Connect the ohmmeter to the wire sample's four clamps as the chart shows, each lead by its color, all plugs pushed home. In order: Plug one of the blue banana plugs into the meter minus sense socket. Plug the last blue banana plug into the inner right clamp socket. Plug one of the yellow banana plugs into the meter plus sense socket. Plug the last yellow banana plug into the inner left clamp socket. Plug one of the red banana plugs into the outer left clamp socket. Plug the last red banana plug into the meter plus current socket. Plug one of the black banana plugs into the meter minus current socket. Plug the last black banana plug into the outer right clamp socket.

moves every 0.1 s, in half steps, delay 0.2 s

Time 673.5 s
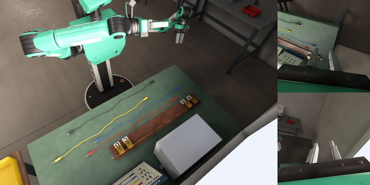C556 R532614414597505523522457413031e387627398 L581723515489585449581538545031e555744596

R472528387561542488500 L511554509496514495500
R468544385560540491500 L511552505501518494500
R466562382560542494500 L508550497505520494500
R461576382558544498500 L505544489510520490500
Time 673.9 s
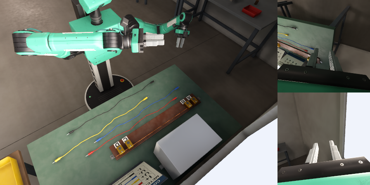C556 R527620389599493491491501400031e379626399 L584735517485584447586537535031e548753596

R456592389554544500500 L501536482515520489500
R452600397552544499500e502494506 L497528475516520488500
R448610404550542501500e500518480 L492522466518522487500
R446618413548542505500e496546454 L492518461519522486500
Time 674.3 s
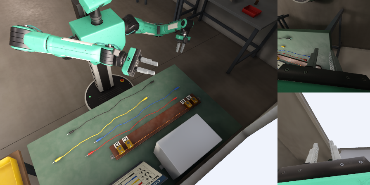C556 R519639364590503457460541418031e377623402 L585744513484589458593528523031e550749597

R443624422545542507500e494570438 L489512458521522487500
R441628432543542508500e498562447 L487508458519522489500
R439630443541542509500e504558455 L485506456518524487500
R441622456537540510500e510546466 L488504459518524487500
